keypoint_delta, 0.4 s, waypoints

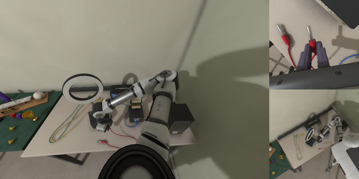R -184 619 259, -1 100 1, 19 -1 98, 13. Base. Camera 683, 0 70 72, 100 0 0

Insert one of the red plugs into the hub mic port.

R554449593469498534480498503 B500500500
